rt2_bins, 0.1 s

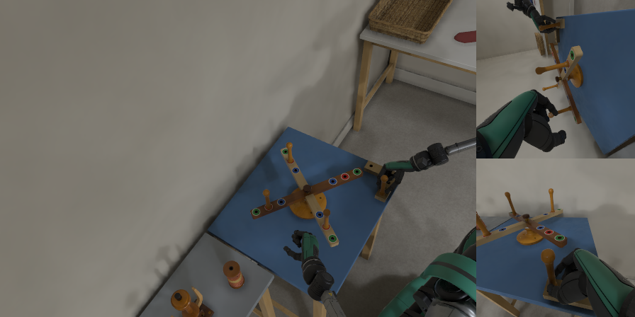R 455 -71 54, -11 63 -77, 99 16 0, 5, tips 15 33 125, 15 63 126, 6 43 75, -10 40 66, -21 39 59. L 489 366 180, 84 22 -50, -25 97 -1, 19, tips 15 -23 124, 15 -71 126, 6 -43 74, -10 -40 66, -21 -39 59. Base. Camera 62 711 1401, 53 -29 -80, -63 -76 -15

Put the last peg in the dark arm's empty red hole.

0 128 128 128 128 128 128 255 128 128 128 128 128 128 128 128 128 128 128 128 128 128 128 128 128 128 128 128 128 205 128 128 128 128 128 128 128 128 128 128 128 128 128 128 128 128 128 128
